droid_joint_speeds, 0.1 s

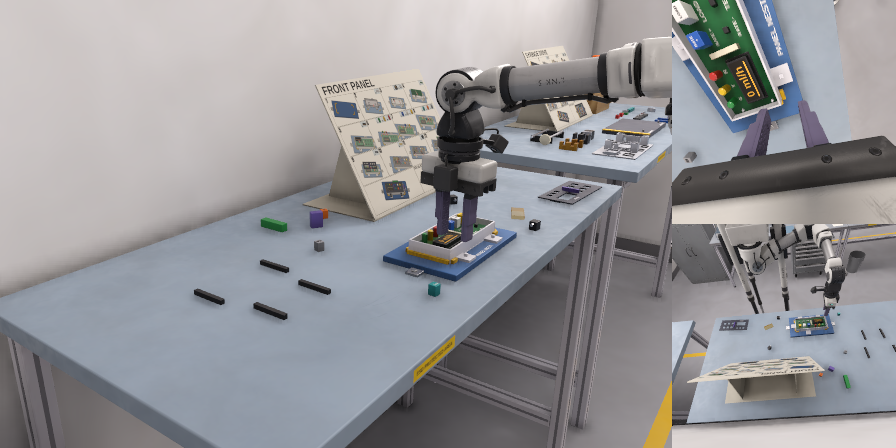R joints -108 108 95 109 73 80 -81, 523 377 72, 0 -1 -100, -99 13 0, 36. Torso joints 610. Base. Camera 117 1239 416, 57 -75 -34, -80 -60 0

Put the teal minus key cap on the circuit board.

[-0.02, 0.01, -0.01, 0.02, 0.00, 0.00, -0.01, 0.68, 0.000, -0.033, 0.171, -0.01]
